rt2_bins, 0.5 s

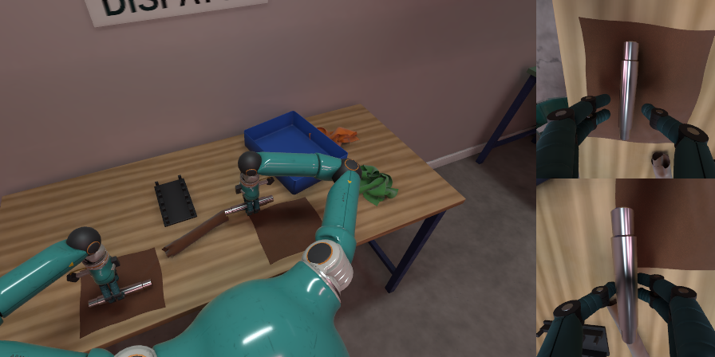R 466 -233 84, 16 -3 -99, -97 16 -16, 23, tips 0 -19 145, 12 21 147, -12 21 146. L 415 240 66, -1 0 -100, 99 -15 -1, 42, tips 0 31 145, 12 -29 147, -12 -29 147. Base. Camera -181 104 977, 58 -37 -72, -53 -85 1

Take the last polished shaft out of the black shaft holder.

0 80 96 123 130 142 128 238 128 128 128 128 128 128 128 128 128 128 128 128 128 128 128 170 128 128 128 128 128 128 128 128 128 128 128 128
